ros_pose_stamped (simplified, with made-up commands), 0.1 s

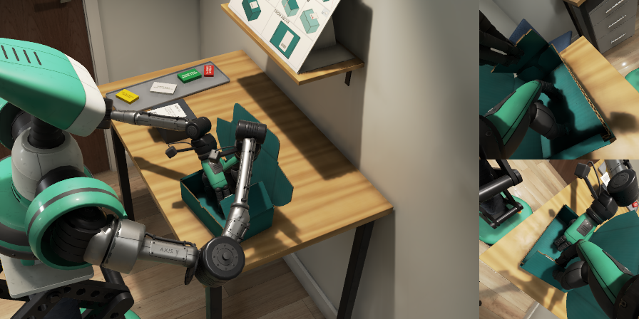R 484 -88 133, 7 -42 -91, -13 90 -42, 0, tips 15 39 123, 23 51 126, 8 51 125, -10 43 56, -22 42 51. L 464 28 17, 1 0 -100, -15 99 0, 54, tips 15 -12 124, 24 -82 125, 6 -81 125, -10 -41 65, -21 -39 59. Base. Camera -45 -1075 1255, 35 66 -66, 89 -45 2
right_pose: {position: {x: 0.4837, y: -0.0882, z: 0.1329}, orientation: {x: -0.073, y: 0.974, z: -0.215, w: 0.021}}
right_gripper: {position: 0.0000}
right_thumb: {thumb_x: 0.0154, thumb_y: 0.0391, thumb_z: 0.1229}
right_index: {index_x: 0.0232, index_y: 0.0508, index_z: 0.1256}
right_middle: {middle_x: 0.0076, middle_y: 0.0514, middle_z: 0.1246}
right_ring: {ring_x: -0.0098, ring_y: 0.0427, ring_z: 0.0555}
right_little: {little_x: -0.0218, little_y: 0.0417, little_z: 0.0505}
left_pose: {position: {x: 0.4639, y: 0.0282, z: 0.0171}, orientation: {x: -0.075, y: 0.997, z: -0.001, w: 0.004}}
left_gripper: {position: 0.0543}
left_thumb: {thumb_x: 0.0149, thumb_y: -0.0124, thumb_z: 0.1240}
left_index: {index_x: 0.0241, index_y: -0.0824, index_z: 0.1253}
left_middle: {middle_x: 0.0062, middle_y: -0.0810, middle_z: 0.1248}
left_ring: {ring_x: -0.0099, ring_y: -0.0407, ring_z: 0.0647}
left_little: {little_x: -0.0210, little_y: -0.0389, little_z: 0.0585}
base: {forward: 0.0000, left: 0.0000, turn_left: 0.000}

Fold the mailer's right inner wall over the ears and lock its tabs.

right_pose: {position: {x: 0.4899, y: -0.1261, z: 0.1341}, orientation: {x: -0.074, y: 0.980, z: -0.183, w: 0.016}}
right_thumb: {thumb_x: 0.0154, thumb_y: 0.0381, thumb_z: 0.1229}
right_index: {index_x: 0.0242, index_y: 0.0508, index_z: 0.1256}
right_middle: {middle_x: 0.0086, middle_y: 0.0514, middle_z: 0.1246}
right_ring: {ring_x: -0.0099, ring_y: 0.0429, ring_z: 0.0552}
right_little: {little_x: -0.0214, little_y: 0.0417, little_z: 0.0506}
left_pose: {position: {x: 0.4630, y: 0.0306, z: 0.0048}, orientation: {x: -0.075, y: 0.997, z: 0.010, w: 0.003}}
left_gripper: {position: 0.0527}
left_thumb: {thumb_x: 0.0148, thumb_y: -0.0134, thumb_z: 0.1243}
left_index: {index_x: 0.0238, index_y: -0.0814, index_z: 0.1257}
left_middle: {middle_x: 0.0062, middle_y: -0.0812, middle_z: 0.1249}
left_ring: {ring_x: -0.0100, ring_y: -0.0408, ring_z: 0.0649}
left_little: {little_x: -0.0206, little_y: -0.0388, little_z: 0.0585}
base: {forward: -0.0002, left: 0.0000, turn_left: 0.000}
